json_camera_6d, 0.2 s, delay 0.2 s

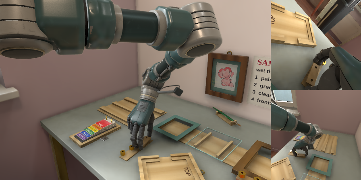R 32 176 747, 2 93 36, -51 32 -80, 63, tips 15 8 124, 24 86 126, 6 86 125, -10 40 66, -21 39 59. Base. Camera 449, -4 -94 -35
{"arm": {"position": [0.032, 0.176, 0.747], "rotation": [0.857, 0.165, -0.488, -0.514, 0.319, -0.796], "gripper": 0.063, "thumb": [0.015, 0.008, 0.124], "index": [0.024, 0.086, 0.126], "middle": [0.006, 0.086, 0.125], "ring": [-0.010, 0.040, 0.066], "little": [-0.021, 0.039, 0.059]}, "base": [0.000, 0.000, 0.000]}

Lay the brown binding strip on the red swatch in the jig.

{"arm": {"position": [0.032, 0.176, 0.747], "rotation": [0.857, 0.165, -0.488, -0.515, 0.320, -0.796], "gripper": 0.054, "thumb": [0.015, 0.013, 0.124], "index": [0.024, 0.083, 0.126], "middle": [0.006, 0.081, 0.125], "ring": [-0.010, 0.040, 0.066], "little": [-0.022, 0.039, 0.059]}, "base": [0.000, 0.000, 0.000]}
